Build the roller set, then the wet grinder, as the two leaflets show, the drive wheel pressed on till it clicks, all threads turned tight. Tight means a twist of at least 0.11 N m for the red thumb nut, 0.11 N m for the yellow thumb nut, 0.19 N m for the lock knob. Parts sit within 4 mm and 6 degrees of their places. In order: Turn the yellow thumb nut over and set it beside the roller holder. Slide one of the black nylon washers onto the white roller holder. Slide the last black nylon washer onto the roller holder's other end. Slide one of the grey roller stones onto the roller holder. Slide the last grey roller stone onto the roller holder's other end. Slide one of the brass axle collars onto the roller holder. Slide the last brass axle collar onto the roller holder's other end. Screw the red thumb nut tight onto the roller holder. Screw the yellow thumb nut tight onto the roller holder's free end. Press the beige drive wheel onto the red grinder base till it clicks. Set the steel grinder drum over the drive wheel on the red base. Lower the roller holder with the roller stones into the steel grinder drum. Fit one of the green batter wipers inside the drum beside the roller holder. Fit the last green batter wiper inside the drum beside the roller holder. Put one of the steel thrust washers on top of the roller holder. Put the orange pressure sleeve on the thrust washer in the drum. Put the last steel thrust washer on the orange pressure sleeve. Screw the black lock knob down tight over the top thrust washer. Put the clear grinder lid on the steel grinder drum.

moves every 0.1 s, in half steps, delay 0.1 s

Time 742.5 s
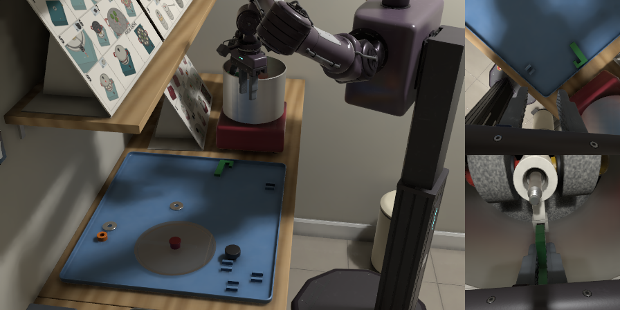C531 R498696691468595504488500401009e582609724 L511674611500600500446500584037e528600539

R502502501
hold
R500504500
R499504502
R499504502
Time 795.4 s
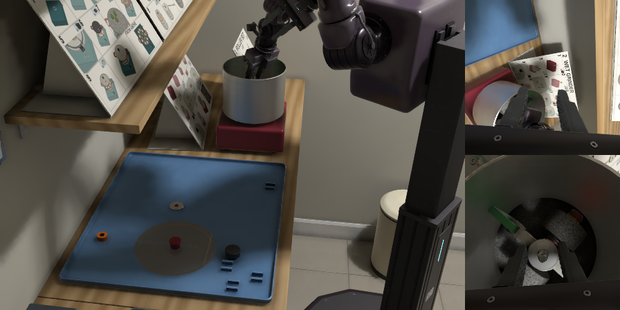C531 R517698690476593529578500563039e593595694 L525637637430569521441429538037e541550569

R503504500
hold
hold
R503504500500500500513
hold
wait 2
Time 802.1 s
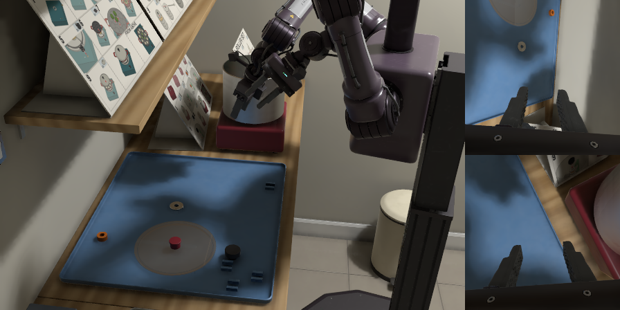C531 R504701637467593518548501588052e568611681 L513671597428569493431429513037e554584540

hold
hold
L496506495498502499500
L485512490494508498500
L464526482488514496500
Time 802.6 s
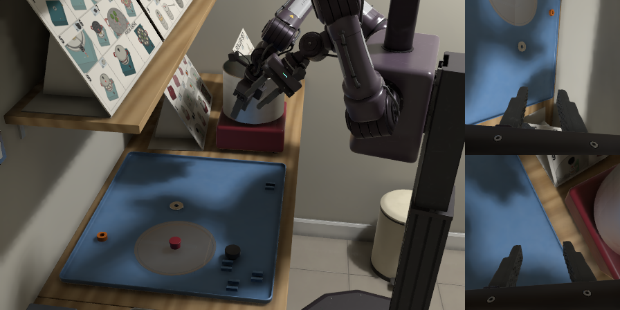C531 R504701637467593517548501588052e568611681 L512672597428569493431429514037e553585540

L444540472483522496500
L427550465479528492500
L417556458476532493507
L414558456475536494500e435560436
L415560457475536494500e432576427
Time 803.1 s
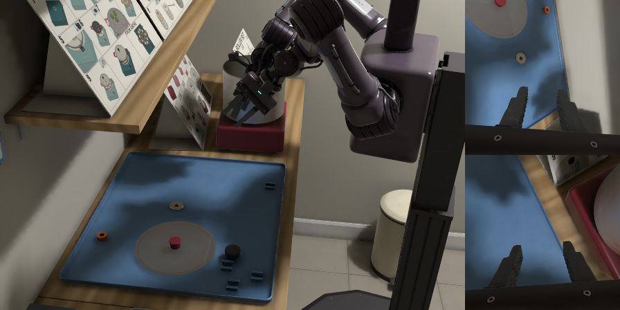C531 R504701637467593517548501588052e568611681 L495684589431572497433438540037e541592531

L413560457476536493500e438588422
L413560457475536494500e443604415
L413560457476538495500e454618416
L413560457476538495500e471618423
L413558457478538497500e485610438
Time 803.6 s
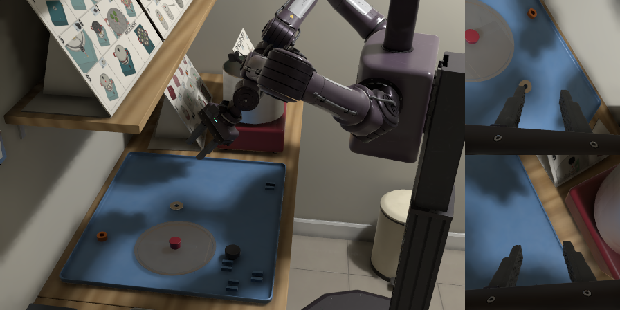C531 R504701636467593518548501588052e568611681 L471701577437577503449456574044e526618508

L413558457478538497500e494592454
L413558457478538499500e496566475
L411558459478538499500e495546489
L411556459480540498500e487536505
L410556461481540499500e482532514
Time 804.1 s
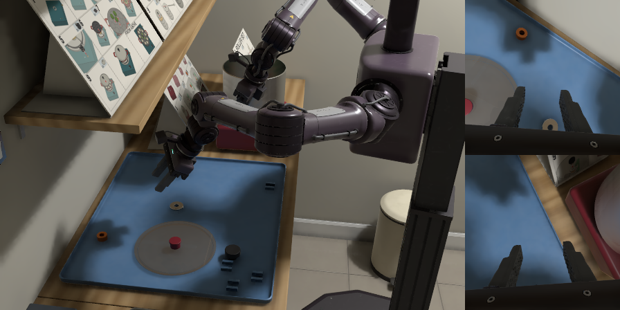C531 R504701636467593518548500588052e568611681 L446718564442581507479476595044e524639498

L412556462481540499500e475530529
L412556462481540499500e469532540
L418548466483538500500e469536544
L430542470487534501500e471528548
L451530480492524501500
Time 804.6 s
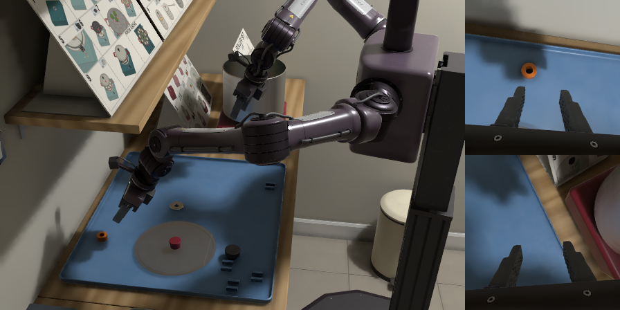C531 R504701636467593518548500588052e568611681 L422735552448584512515495599044e517648505

L468514490494516501500
L487504498
L499498502499502502500
hold
hold
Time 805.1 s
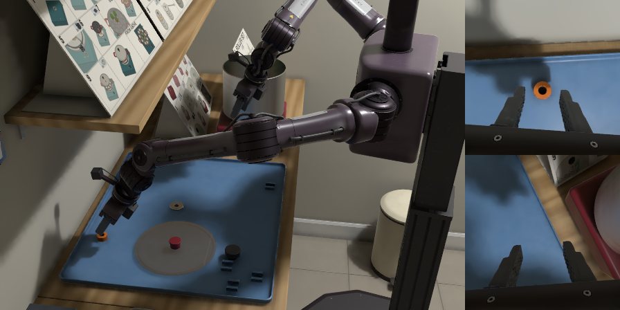C531 R504701636467593518548500588052e568611681 L414740548450585515528500596044e514651511

hold
hold
L503498502
L503498507
hold
hold
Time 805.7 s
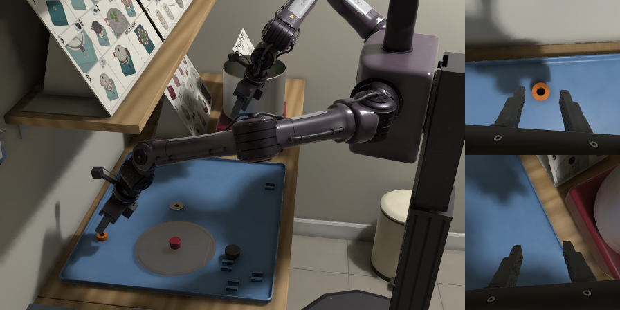C531 R504701636467593518548500588052e568611681 L414740549449585515528500596044e514651511

hold
L502502501
L500512500
L496524499
L493534500
L493532503
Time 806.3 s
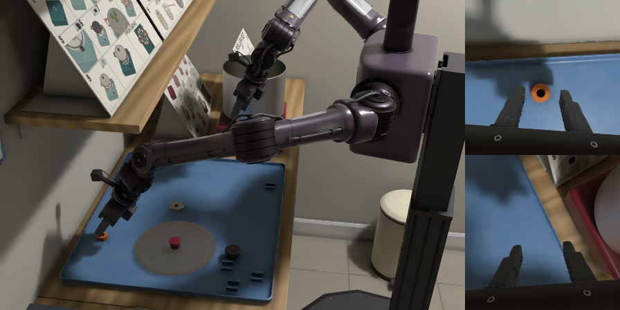C531 R504701636467593518548500588052e568611681 L413744549449585515528500596044e513653513

L498524503
L499514502
L502504501
L504500501
L503498500
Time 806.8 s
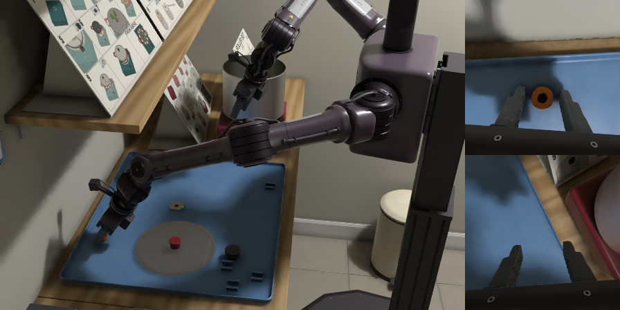C531 R504701636467593518548500588052e568611681 L411750549449585515528500596044e511657517

L503498500500500500460
L504498501500500500460
L504496501500500500460
hold
L502496501500500500468
hold
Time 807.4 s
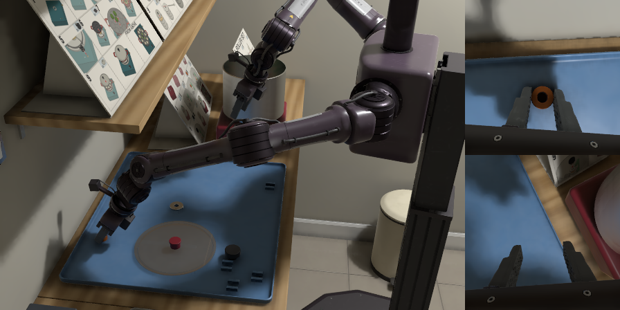C531 R504701636467593518548500588052e568611681 L411750549450585515528500596027e511657517

hold
hold
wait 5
L506496499
hold
hold
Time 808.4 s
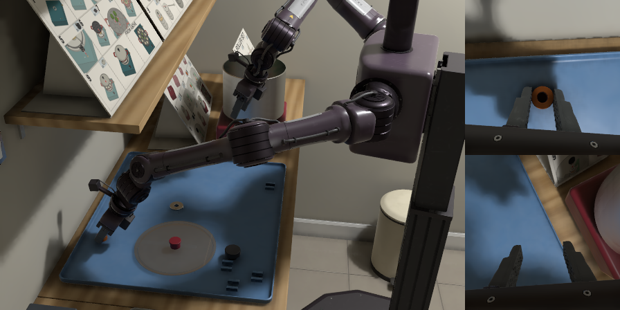C531 R504701636467593518548500588052e568611681 L411750549450585515528500596027e511657517

hold
R507490500 L504490501
R511476498e511480491 L504478501
R521456495e525462486 L504462501
R529438491e533458489 L504454501
R535420488e546448484 L504460501
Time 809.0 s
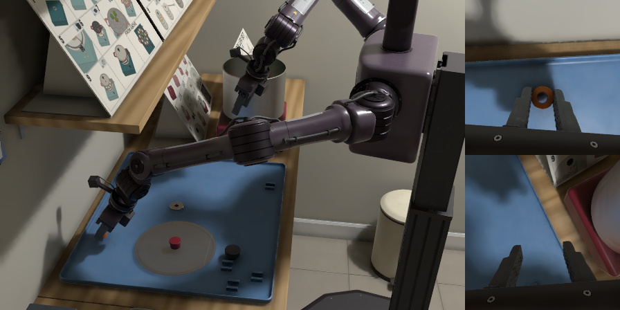C531 R506696636467593518548500588052e571606680 L411746549450585515528500596027e512654515

R538412488e553448481 L503472502
R533418489e554452479
R529432491e546462481 L502494501
R521454495e528478488
R514472498
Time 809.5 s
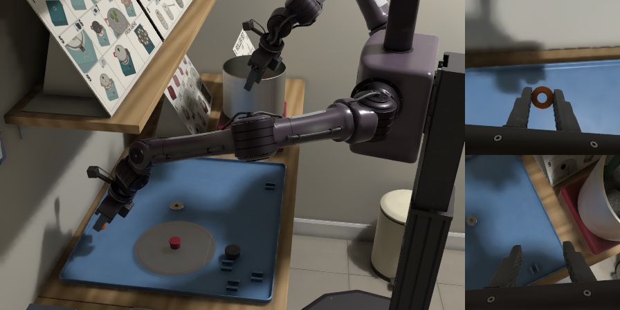C531 R515675632467593518548501588052e586593676 L411740549450585515528500596027e512652514

hold
R503496502
hold
hold
hold
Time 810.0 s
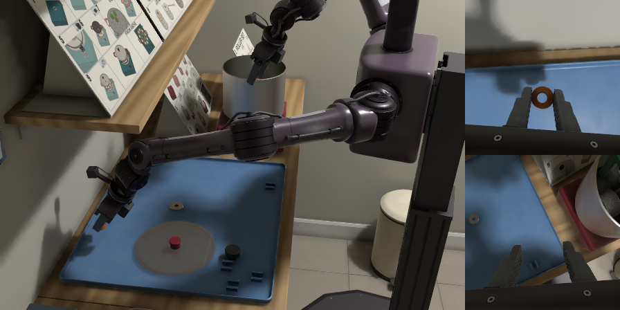C531 R516671632467593518548500588052e588592675 L411740549450585515528500596027e512652514

hold
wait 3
B500497500
B499488500
B497475500
B496463501
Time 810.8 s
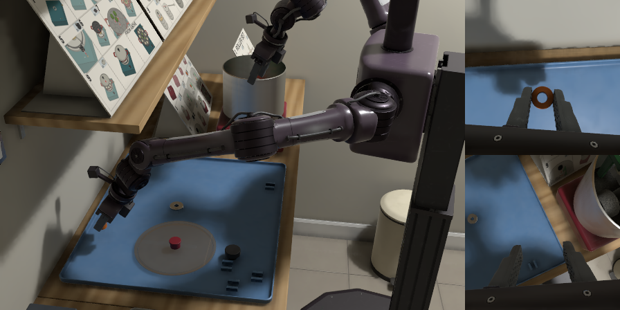C531 R517671634467593518548500588052e589592677 L412741551450585515528499596027e513652516

B495453501
L507494507499500502500 B495445501
B494440501
B494438501
B494439501
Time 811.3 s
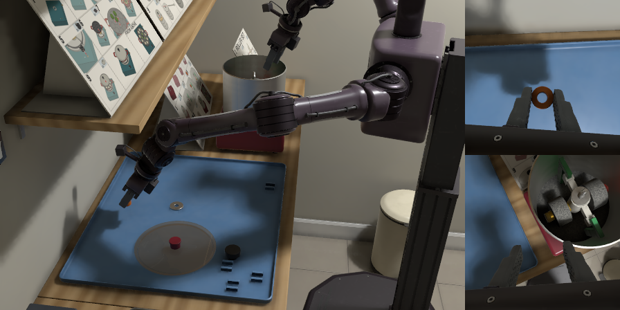C531 R529671658467593517548501588052e601592702 L424740575449585515528500596027e525651540

L502498497 B495443502
B495450502
B496459501
B497469500
B498481500
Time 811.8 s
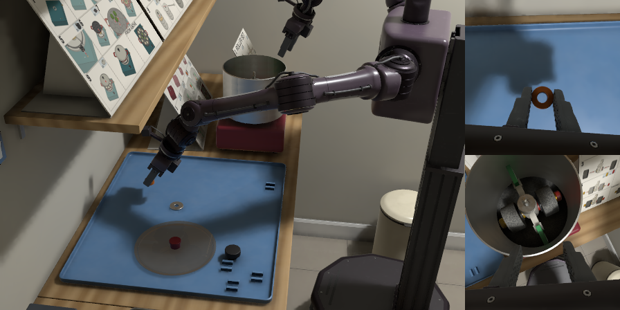C531 R542671687467593517547501588052e613592728 L438740603449585514528501596027e539652566

hold
hold
hold
hold
hold
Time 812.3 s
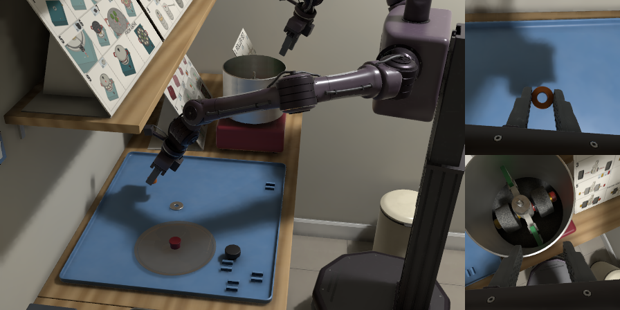C531 R543671687467593518547500588052e615592732 L439741604449585515527500596027e541652570

hold
hold
hold
hold
hold
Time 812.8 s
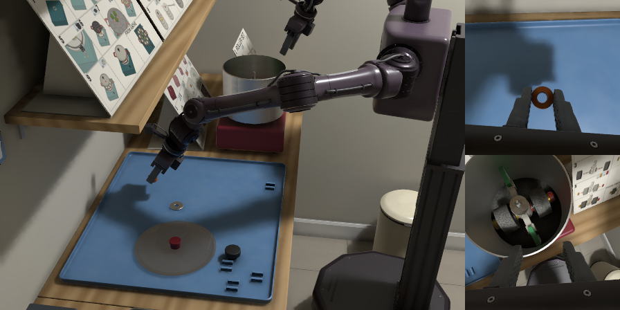C531 R543671689467593517547500588052e615592732 L439740605449585514528500596027e541652571

L513490506498504499500
L527480514497508498500
L546464525495516497500
L563452532495524494500
L577442540493532493500
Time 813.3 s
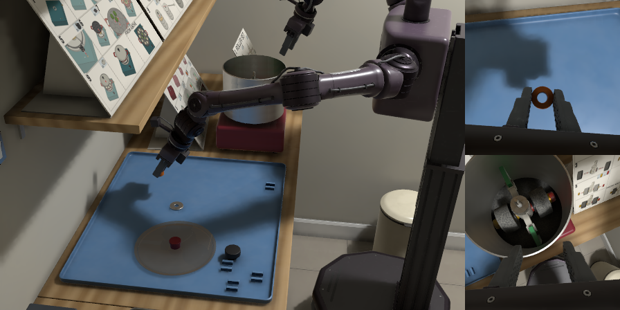C531 R543671689467593517547500588052e615592732 L446735609452586517536502593027e543648567

L588436545491536491500
L591434548493536490500
L591432548493536490500
L591432548494538491500
L593432549496540492500e516466492
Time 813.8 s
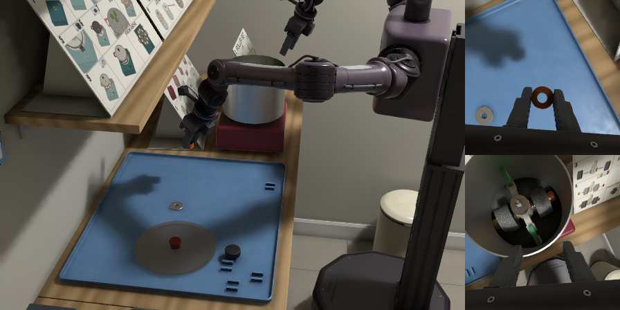C531 R543671689467593517547500588052e615592732 L469717621466591525565504576027e549638559

L593432549497538493500
L591432548497538493500
L591432548497538493500
L592430551500540493500
L592430551502540494500
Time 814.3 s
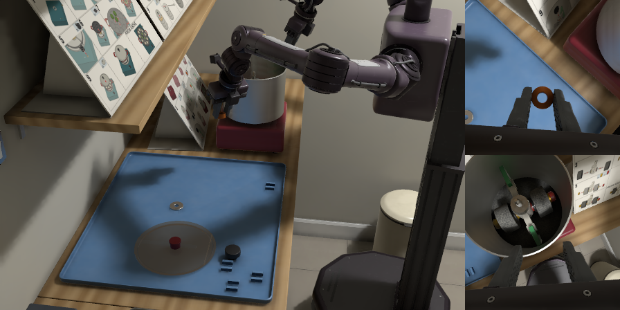C531 R543671688467593517547500588052e615592732 L493699635481593532588501547027e554631555

L593432549503538495500
L593432549503538495500e509468509
L592430551503540495500
L587432557505540496500
L577442564507538497500
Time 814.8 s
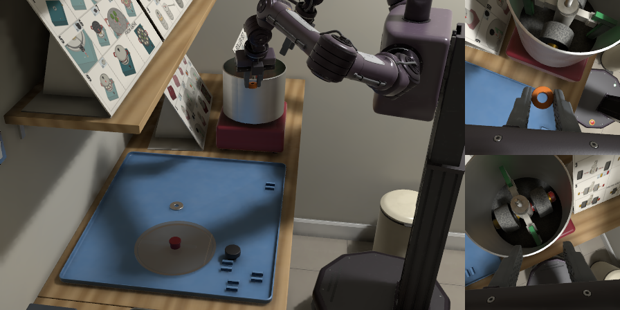C531 R543671688467593517547500588052e615591732 L515682647496592538599498516027e557623556

L552458579508538499500
L524476591510538497500
L496494603511536498500
L477510609513536499500e464488595
L473522601512532501500
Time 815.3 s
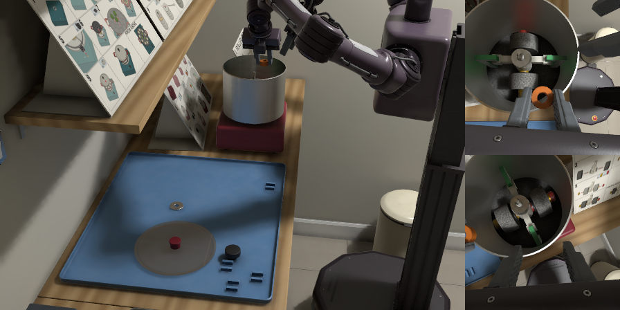C531 R543671689467593517547500588052e615591732 L524674672514589544597496476027e551617571

L475528587512528501500
L483534562509520501500
L489536536506512502500
L494528515
L500516503
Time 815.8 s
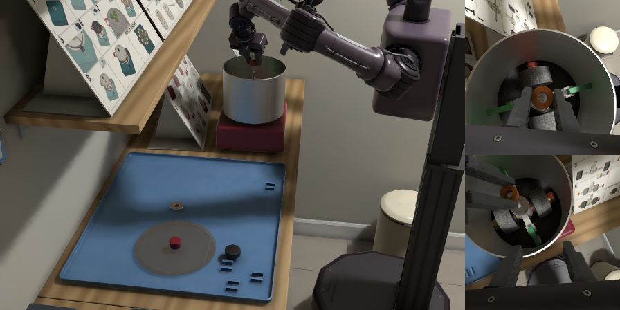C531 R543671689467593517547501588052e615592732 L518682690524585547590499456027e544619590

L503506500
L503500500500500500500
hold
hold
hold
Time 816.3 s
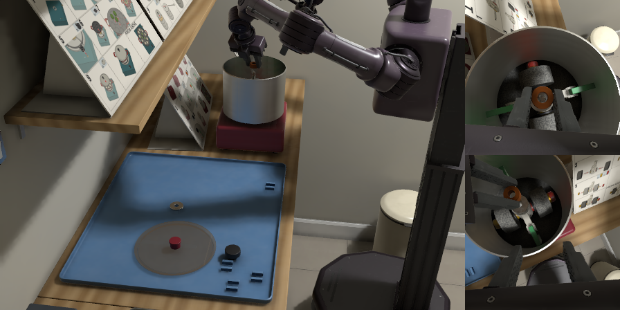C531 R543671689467593517547500588052e615592732 L518684690524585547590499456027e544620590

hold
L501500498
hold
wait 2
L504502501
L506504499
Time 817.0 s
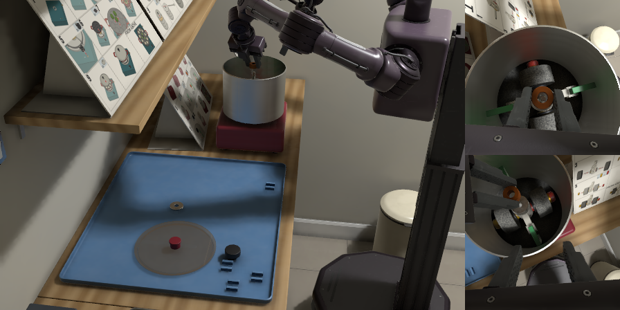C531 R543671689467593517547500588052e615592732 L518684690523585547590499456027e543620590

L506506499502500501500
L506510499
L506512499
L503512500
L503514500
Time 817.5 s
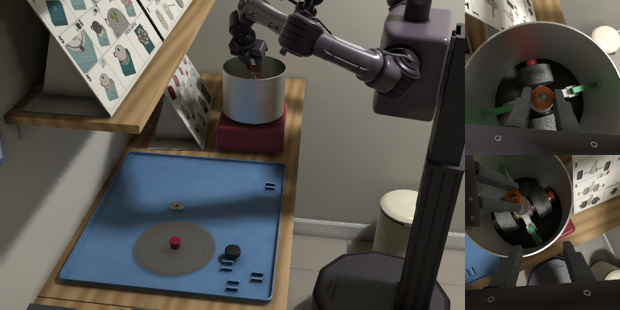C531 R543671689467593517547500588052e615592732 L518687690523585548590500456027e543621589

L503516500
L503518500
L503518500
L503514500
L503510500
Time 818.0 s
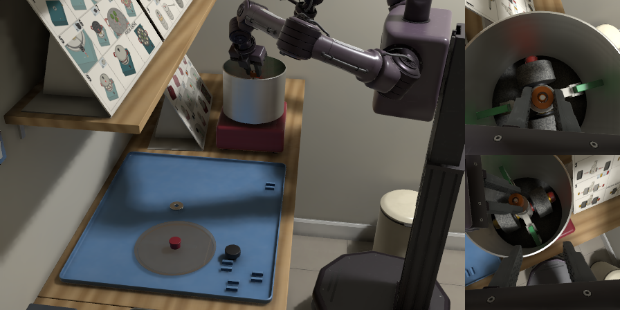C531 R543671689467593517547500588052e615592732 L518692690523585548590500456027e542624589

L503510500
L503512500
L503512500
L503512500
L503508500
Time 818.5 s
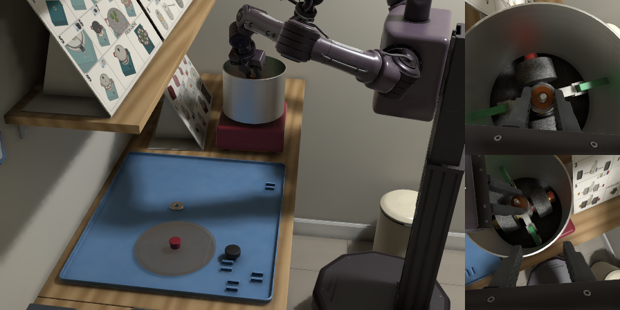C531 R543671689467593517547500588052e615592732 L518695690523585548590500456027e541625589

L502504501
hold
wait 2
L504502501500500500513
hold
hold
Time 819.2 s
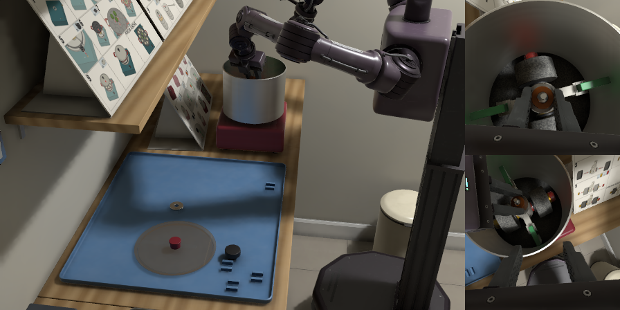C531 R543671689467593517547500588052e615592732 L518696690523585548590500456027e541626589

hold
L502500501
hold
hold
hold
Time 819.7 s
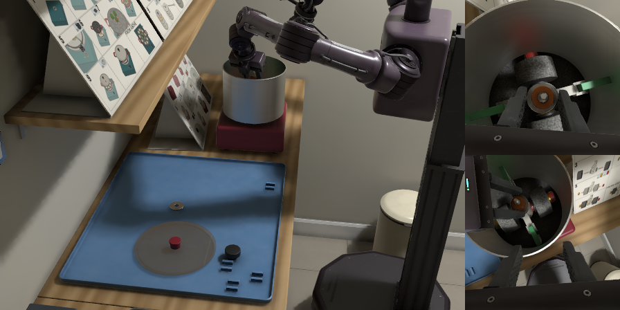C531 R543671689467593517547500588052e615592732 L518697690523585548590500456040e541626589

L504492501
L504484501
L503470500
L503452500
L504438498
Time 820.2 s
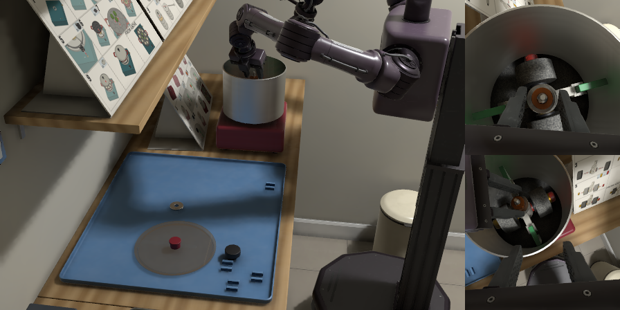C531 R543671689467593517547500588052e615592732 L518694690523585548590500456040e542624589

L506430495498498499500
L513432478496494499500
L521444456494488498500
L531460432491480496500
L542474410486472495500
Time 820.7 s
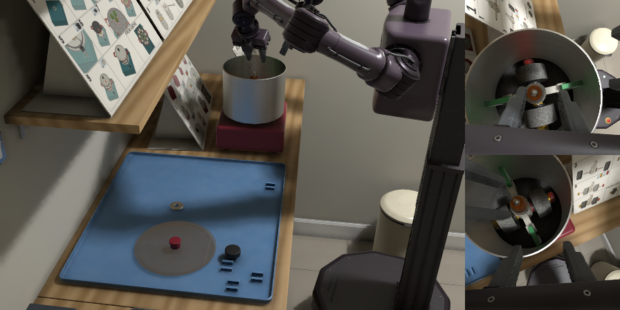C531 R543671689467593517547501588052e615592732 L520676685522586547592498461040e546617585

L547482396485470494500
L548486392483468493500
L538494395485466494516e539508425
L520508399485466494500e539512432
L493526407485468494500e533508450
